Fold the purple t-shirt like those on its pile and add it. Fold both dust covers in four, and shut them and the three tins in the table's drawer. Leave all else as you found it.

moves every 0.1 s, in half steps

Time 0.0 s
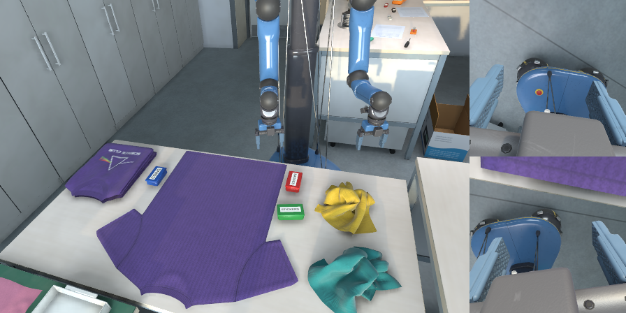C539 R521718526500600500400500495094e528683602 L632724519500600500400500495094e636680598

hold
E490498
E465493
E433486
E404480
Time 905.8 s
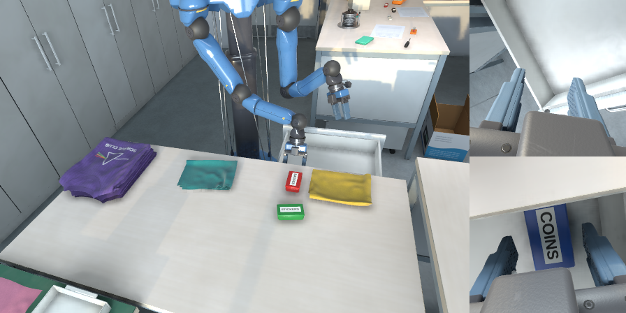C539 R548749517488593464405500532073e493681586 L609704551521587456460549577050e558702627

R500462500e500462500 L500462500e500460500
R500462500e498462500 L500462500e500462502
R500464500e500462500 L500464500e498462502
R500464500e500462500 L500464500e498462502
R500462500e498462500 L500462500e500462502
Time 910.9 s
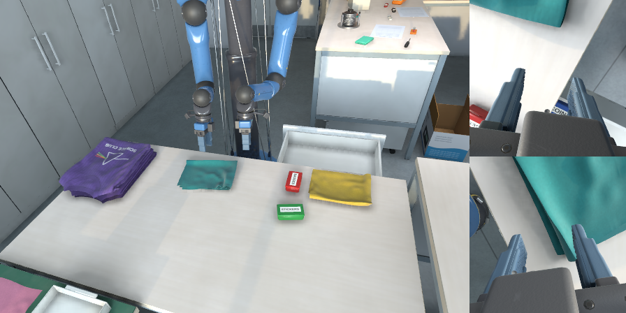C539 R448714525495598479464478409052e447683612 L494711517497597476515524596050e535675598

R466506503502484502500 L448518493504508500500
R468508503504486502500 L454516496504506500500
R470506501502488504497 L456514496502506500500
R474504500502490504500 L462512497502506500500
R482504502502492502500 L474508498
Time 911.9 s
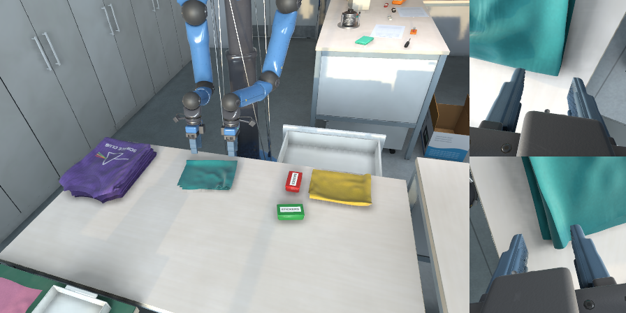C539 R438716525495598481479480404049e446683612 L480716516496598479521521595050e527671593

hold
R498502498500498500500 L498502500502500500500
R497508494502498498503 L494506499504498500500
R497512492504498498500 L492510497504496498500
R495514490506496499505 L490512497506496499497
R495516490506496499500 L490514497506496499500
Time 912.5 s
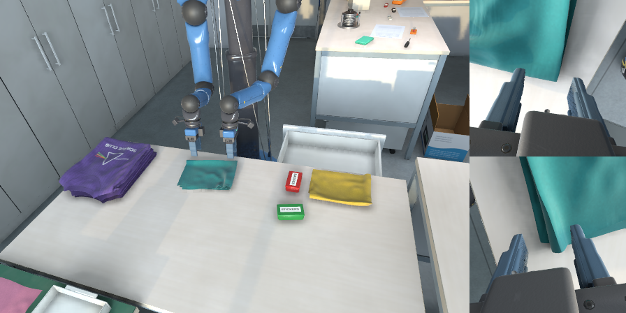C539 R437719523497599483481483403050e446683610 L478718515497598483519517597050e526669590

R495516491506496499507 L492518497506496499500
R497518492506496499500 L492518497508496501500
R497520494506496499500 L494520499508496501500
R498522496506496501500 L496520500506496499500
R500520496504496500500 L498520498504498498500
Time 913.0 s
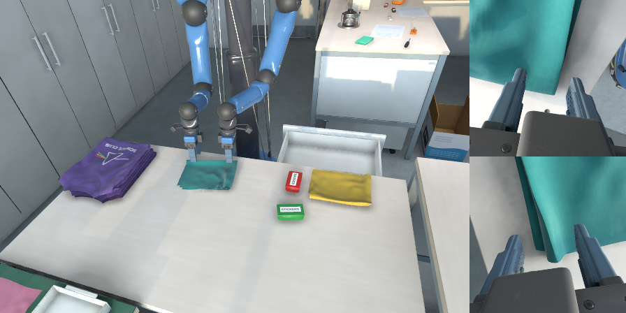C539 R436724521498599489484489402057e445682605 L476724514498599489515511598047e523665586

R500518496502498498500 L500520498
R498518498 L500518498502500500500
R500516500502500500500 L500516498
R500512502 L500512500502500500500
R500506500 L500508500
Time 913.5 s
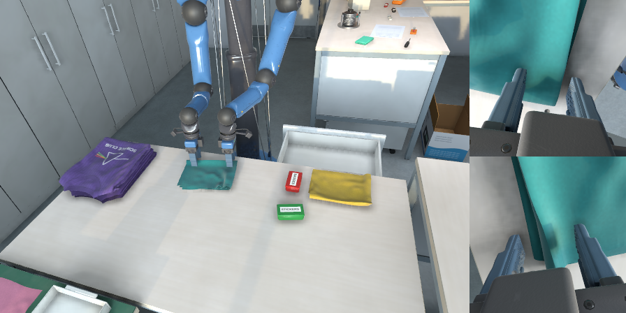C539 R436729521499600491485491401057e445682604 L476729514498600492515508598047e522664584

hold
hold
hold
R500500500 L500500502
R500504500 L500504502
R500506500 L500506500
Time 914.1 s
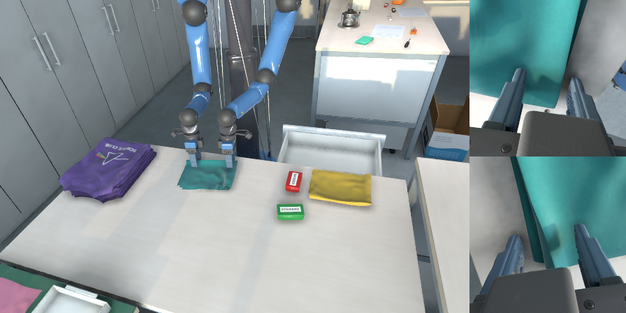C539 R436730521499600491485491401057e445682604 L476730514498600492515508598047e522664584

R500508500 L500506500
R500508500 L500504498
R500506500 L500506500
R500506500 L500506500
R500506500 L500506500
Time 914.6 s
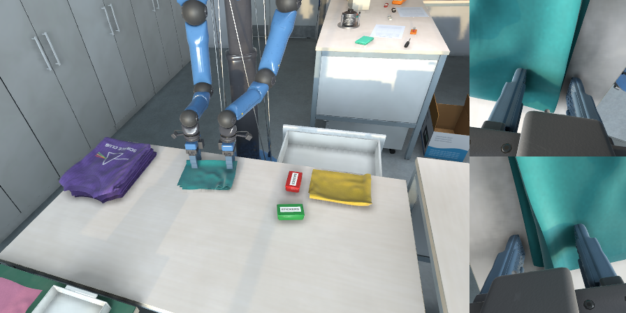C539 R436732521499600491485491401057e445682605 L476732514498600492515508598047e522663584

R500508500 L500506500
L500508500
L500510500
hold
R500506500500500500495 L500508500500500500494
hold
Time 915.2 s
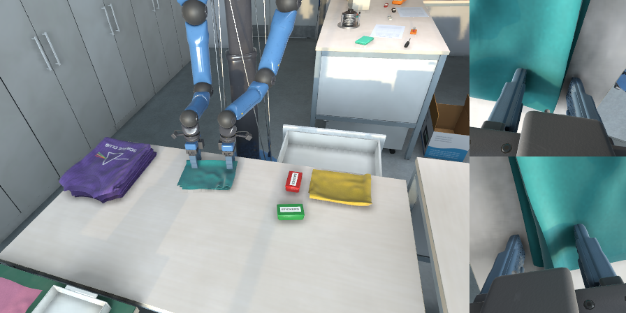C539 R436732521499600492485492401057e445682604 L476732514499600492515508598047e522663584

R500508500
R500506496
hold
hold
hold
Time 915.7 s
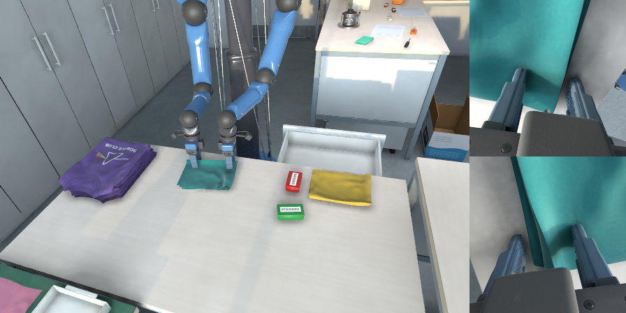C539 R436732521499600493485493401053e445682604 L476732514499600492515508598043e522663584

hold
R500506496498500500494 L500508498500500500495
R500506498 L500508500
R500506498498500500488 L500508502502500500493
L500508504
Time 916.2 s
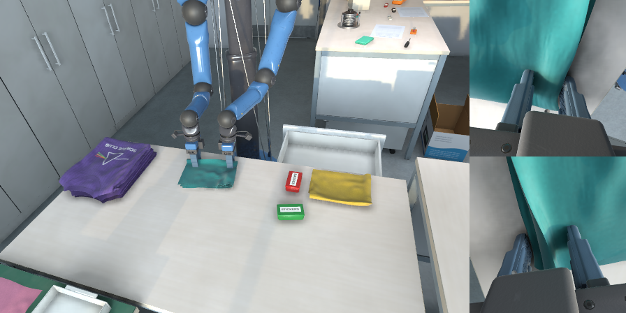C539 R436732521499600492485492401041e445682604 L476732514499600491515509598031e522663584

R500506500498500500490 L502508504500500500496
R500506502498500500490 L501508506
R500506504500500500496 L501508506502500500493
R500508504 L503508506
R501508506502500500490 L503508506502500500495
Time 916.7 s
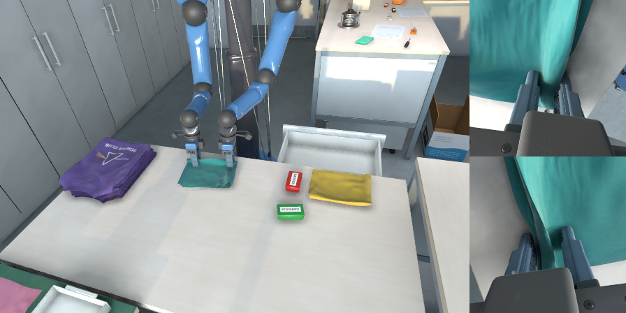C539 R436732521499600491485491402031e445682605 L476732515498600491516509598022e522664585

R501508506502500500490 L503508506
R501508508502500498490 L503510506502500500495
L503510508
R499510506502500500490 L503508508502498498492
R499510506 L503508508502498498493
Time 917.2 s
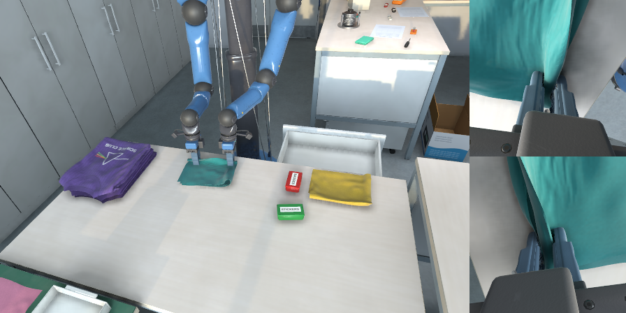C539 R436732522499600490485490402015e445682606 L476732516498600491515510598013e523665586

R501508508502500500492 L501510506502500500494
R501510508502500500492 L501510506502500500494
R499510506502502498494 L503508508502500498494
R499510508504502498494
L501510506
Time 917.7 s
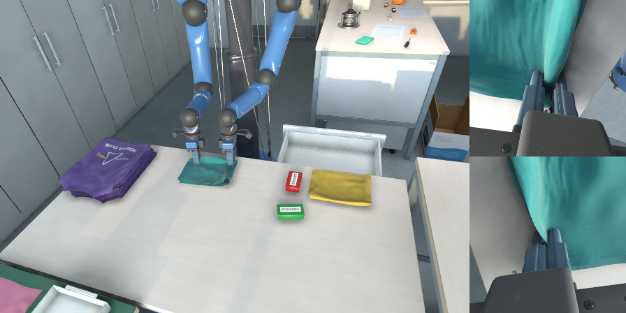C539 R437732523499600490485490402005e446682607 L476732517498600490515510598013e523666587

R499510506502500500500 L503510506
L503510506
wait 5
R500508504 L502508504
hold
hold
hold
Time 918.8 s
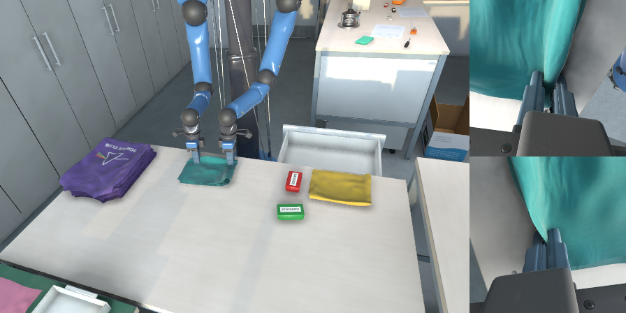C539 R437732523499600490485490402004e446683608 L476732517498600491515510598013e523666588

R498502504 L502502502
R498496502500500500500 L502496502500500500500
R498486500498500500500 L502488500498500502500
R500478500496500502500 L500478500496498502500
R500476500494500501500 L500474500494498499500
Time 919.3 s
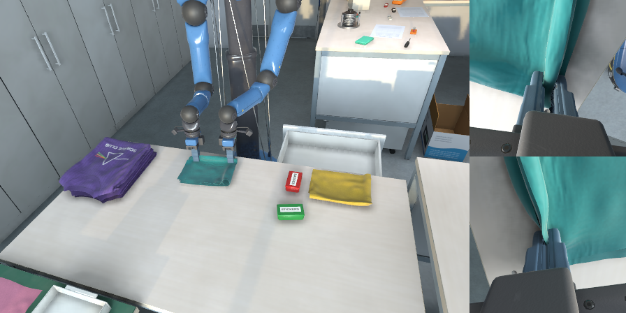C539 R436728523498599488485488402004e446683609 L476728517498599489514512598012e524667589

R500474498494500501500 L500474500494500499500
R500474498494500501500 L498474498494500501500
R500474498 L498474496494500501500
R498476498496498500500 L498476498494500501500
R498478498494498499500 L500478498494500499500
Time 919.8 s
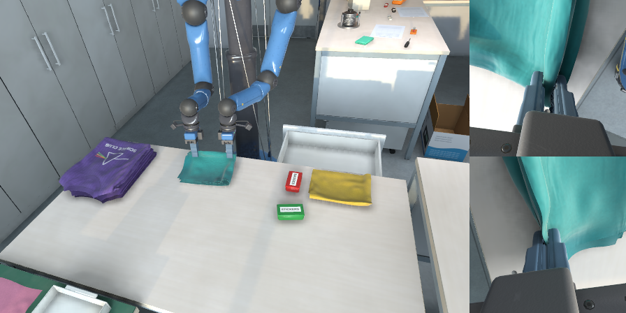C539 R436721522498598483486483403004e446683610 L476721517497598483514518597012e525669591

R500482500496500502500 L500482498496500500500
R500484500498500502500 L500484500
R500490498498500500500 L500492500498500500500
hold
L500500500
hold
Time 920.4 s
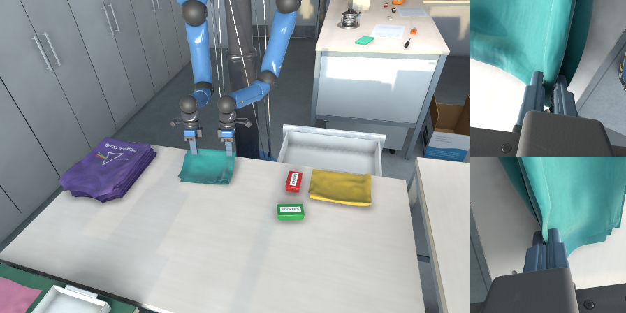C539 R436718522497598481486481403004e446683610 L476719516497598481514520597012e525669592

hold
hold
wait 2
R500490498498500500500 L500488498498500502500
R500478496494498501500 L500476498496498502500
R500470496492498501500 L500470498494498499500
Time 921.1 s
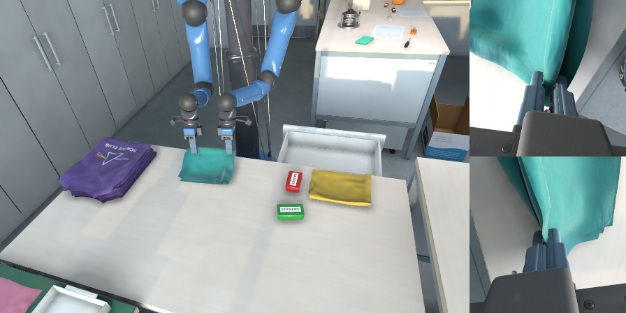C539 R436715522497597478487478403004e446683610 L476715516497598478513522597012e525670592

R502468496494498501500 L500468496492498499500
R503466494494498501500 L502466496492498501500
R503464492492498501500 L502464498492498501500
R505460494490498501500 L504460498492498501500
R505458494490498501500 L504460498490498501500
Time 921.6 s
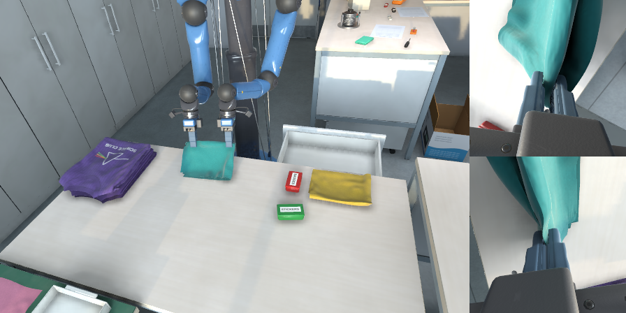C539 R437705520496595470489470405004e446683610 L477705515496595470511530595012e526670594

R507458495490498501500 L506458499490498501500
R509458495490498501500 L508456499490496501500
R514454495490496501500 L514454499490494501500
R520450496490494501500 L520452502490494499500
R528450497490492501500 L528450506492494499500
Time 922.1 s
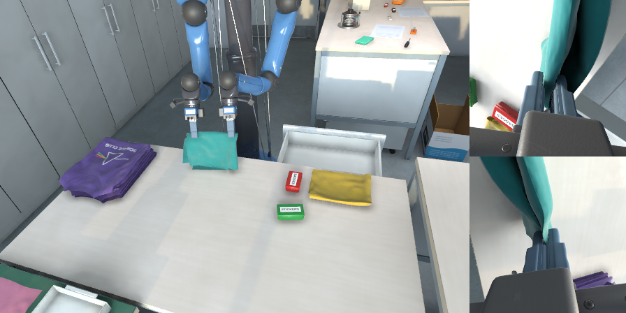C539 R441692519497592461493461408004e446683608 L481692515497592461507539592012e527672595

R532450497490492499500 L533450509492494501500
R538454497490492499500 L539456510490492501500
R540462498490492501500 L541464510490492499500
R542476500494492501500 L541476508492494499500
R542488500496494500500 L543488508494494499500
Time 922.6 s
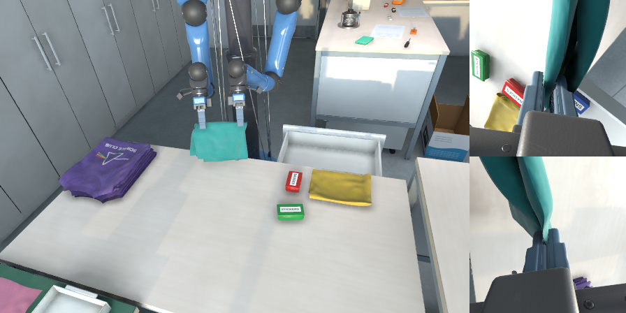C539 R452683518499589454500454411004e448682606 L492682518499588453501547588012e531674599

R544492500496494500500 L543494508496494500500
R544494502 L543494510498494500500
R546496502498496500500 L547494510500494500500
R548496502498494498500 L547496508500496498500
R548496502500494500500 L547496508498496498500
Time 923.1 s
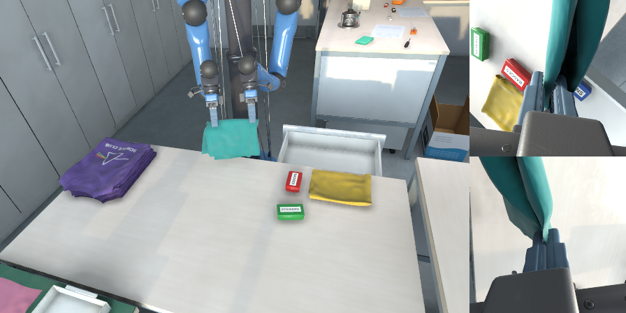C539 R465681518502588452504452413004e450682606 L505681520502588452496548588012e536677603

R550496500500494500500 L549496510498494500500
R550496500 L551496509500494500500
R550496502498496500500 L549498508500496500500
R550498504498494500500 L549498508500496500500
R550498504 L549498508498496498500
